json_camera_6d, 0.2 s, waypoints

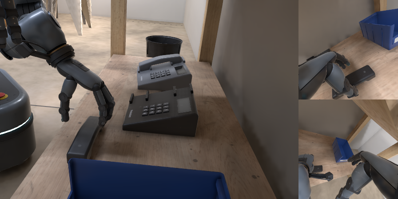R -261 -120 446, -7 90 43, 66 36 -66, 96, tips 17 -13 122, 29 106 124, 6 107 125, -18 107 121. L -152 42 606, -8 96 26, -99 -9 4, 71, tips 17 -3 124, 28 -91 125, 6 -91 125, -17 -91 121. Camera 384, 7 -90 -43
{"right": {"position": [-0.261, -0.120, 0.446], "rotation": [0.749, -0.235, 0.619, 0.659, 0.363, -0.659], "gripper": 0.096, "thumb": [0.017, -0.013, 0.122], "index": [0.029, 0.106, 0.124], "middle": [0.006, 0.107, 0.125], "ring": [-0.018, 0.107, 0.121]}, "left": {"position": [-0.152, 0.042, 0.606], "rotation": [-0.062, 0.255, -0.965, -0.995, -0.093, 0.040], "gripper": 0.071, "thumb": [0.017, -0.003, 0.124], "index": [0.028, -0.091, 0.125], "middle": [0.006, -0.091, 0.125], "ring": [-0.017, -0.091, 0.121]}}

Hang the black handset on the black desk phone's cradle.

{"right": {"position": [-0.261, -0.120, 0.446], "rotation": [0.749, -0.235, 0.619, 0.659, 0.363, -0.659], "gripper": 0.096, "thumb": [0.017, -0.013, 0.122], "index": [0.029, 0.106, 0.124], "middle": [0.006, 0.107, 0.125], "ring": [-0.018, 0.107, 0.121]}, "left": {"position": [-0.153, 0.056, 0.616], "rotation": [-0.070, 0.263, -0.962, -0.994, -0.104, 0.044], "gripper": 0.066, "thumb": [0.017, -0.006, 0.124], "index": [0.028, -0.086, 0.125], "middle": [0.006, -0.086, 0.125], "ring": [-0.017, -0.086, 0.121]}}
